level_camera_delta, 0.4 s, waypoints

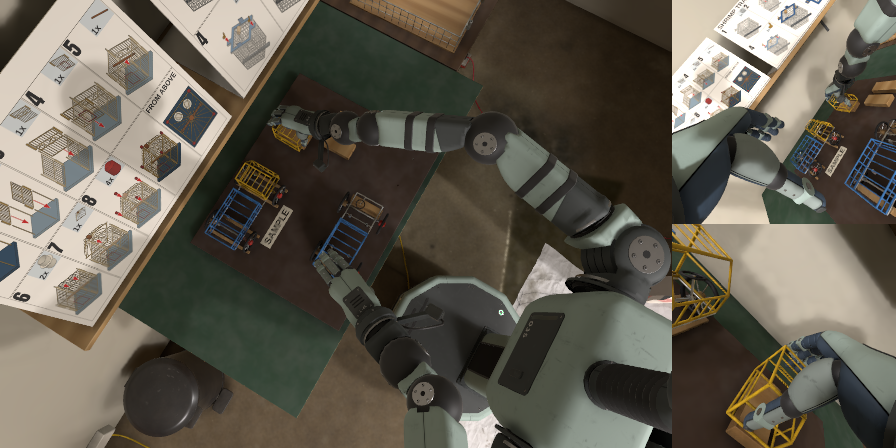R -117 1020 413, -29 95 7, -83 -29 48, 75, tips 13 -8 104, 17 88 104, 3 72 105, -11 77 103. L 17 777 52, -16 94 29, 61 33 -73, 81, tips 13 11 103, 18 -89 104, 3 -90 105, -11 -90 102. Base. Camera 1099, 0 98 18, 100 0 0

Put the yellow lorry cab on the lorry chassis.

R500497500500500500482t499513502i500493502m501494499r500498500 L500500500t500500501i500500500m500500500r500500500 B500500500
